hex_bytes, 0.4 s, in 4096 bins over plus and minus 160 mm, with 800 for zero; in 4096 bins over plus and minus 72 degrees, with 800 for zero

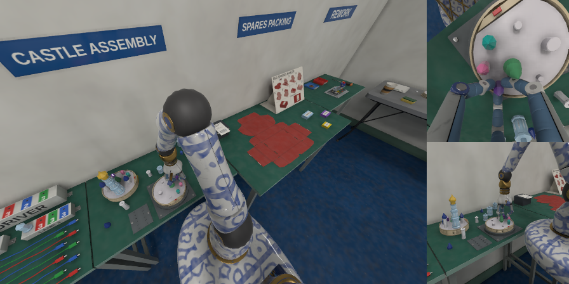R -193 683 375, 0 100 0, -90 0 43, 15, tips 0 -14 144, 15 7 145, -15 8 145. Base. Camera 738, 0 73 68, 100 0 0

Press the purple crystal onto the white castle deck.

7F680574A800800800E058007D480080E8117F67EC7FE7F4800800800
